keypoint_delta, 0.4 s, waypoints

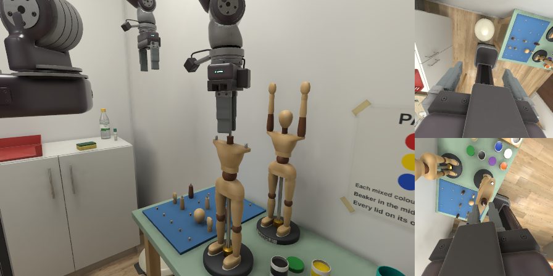R 41 74 466, 2 100 -1, -37 0 -93, 23. L -227 -90 910, 0 100 0, 61 0 -79, 94. Base. Camera 400, 0 21 98, 100 0 0

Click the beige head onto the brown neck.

R440530548502501523493501481 L498500500501499501501500501 B500500500
